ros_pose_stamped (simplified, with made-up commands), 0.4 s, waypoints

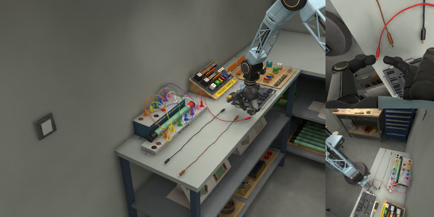R 633 -254 54, 5 -4 -100, 85 -52 6, 17, tips 0 -22 158, 30 123 159, 0 19 160, -30 124 157. Base. Camera 131 1331 1099, 47 -71 -52, -86 -51 -7
pose: {position: {x: 0.6329, y: -0.2541, z: 0.0538}, orientation: {x: 0.871, y: 0.491, z: 0.012, w: 0.027}}
gripper: {position: 0.0174}
thumb: {thumb_x: 0.0000, thumb_y: -0.0217, thumb_z: 0.1575}
index: {index_x: 0.0303, index_y: 0.1226, index_z: 0.1589}
middle: {middle_x: 0.0000, middle_y: 0.0190, middle_z: 0.1600}
ring: {ring_x: -0.0303, ring_y: 0.1244, ring_z: 0.1572}
base: {forward: 0.0000, left: 0.0000, turn_left: 0.000}

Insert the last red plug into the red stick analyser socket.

pose: {position: {x: 0.6315, y: -0.2564, z: 0.0034}, orientation: {x: 0.883, y: 0.469, z: 0.011, w: 0.028}}
gripper: {position: 0.0178}
thumb: {thumb_x: 0.0000, thumb_y: -0.0221, thumb_z: 0.1579}
index: {index_x: 0.0303, index_y: 0.1252, index_z: 0.1564}
middle: {middle_x: 0.0000, middle_y: 0.0192, middle_z: 0.1599}
ring: {ring_x: -0.0303, ring_y: 0.1246, ring_z: 0.1570}
